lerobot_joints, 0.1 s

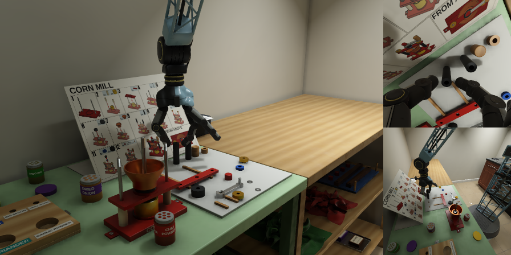R joints 18 74 -21 70 31 42 102, 762 -393 87, -1 0 -100, -86 -51 0, 32, tips 0 -29 176, 30 125 157, 0 26 178, -30 125 157. Torso joints 810. Camera 320 546 431, 37 -89 -28, -92 -38 -1
{"j1.pos": 17.7, "j2.pos": 74.3, "j3.pos": -20.5, "j4.pos": 69.7, "j5.pos": 30.5, "j6.pos": 41.6, "j7.pos": 101.9, "grip.pos": 21, "thumb_x.pos": 0.0, "thumb_y.pos": -29.1, "thumb_z.pos": 175.8, "index_x.pos": 30.3, "index_y.pos": 125.0, "index_z.pos": 156.6, "middle_x.pos": 0.0, "middle_y.pos": 26.0, "middle_z.pos": 178.1, "ring_x.pos": -30.3, "ring_y.pos": 124.6, "ring_z.pos": 156.7, "t1.pos": 810.4}

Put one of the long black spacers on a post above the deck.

{"j1.pos": 17.9, "j2.pos": 75.6, "j3.pos": -20.3, "j4.pos": 68.8, "j5.pos": 30.8, "j6.pos": 40.9, "j7.pos": 101.8, "grip.pos": 21, "thumb_x.pos": 0.0, "thumb_y.pos": -28.5, "thumb_z.pos": 176.3, "index_x.pos": 30.3, "index_y.pos": 124.9, "index_z.pos": 156.7, "middle_x.pos": 0.0, "middle_y.pos": 26.4, "middle_z.pos": 178.2, "ring_x.pos": -30.3, "ring_y.pos": 125.5, "ring_z.pos": 157.0, "t1.pos": 810.5}
